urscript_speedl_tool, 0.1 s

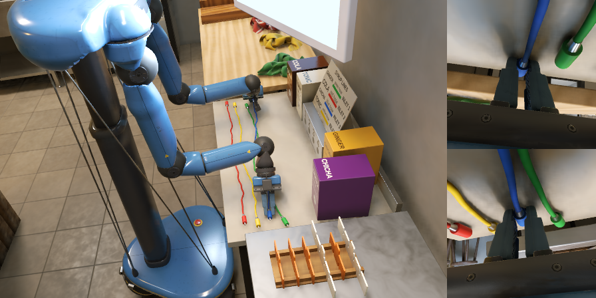R 36 1040 896, 0 78 -62, 100 0 0, 14. L 23 1040 1617, 1 76 64, -100 0 1, 14. Base. Camera 1838, -8 64 77, 99 12 0

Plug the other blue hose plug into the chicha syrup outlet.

speedl(in_tool([-0.006, 0.012, -0.020, 0.00, 0.00, 0.00]), a=5) # right
rq_move(255) # right
speedl(in_tool([-0.010, -0.016, -0.024, 0.00, 0.00, 0.00]), a=5) # left
rq_move(254) # left
set_base([0.000, 0.000, 0.00])
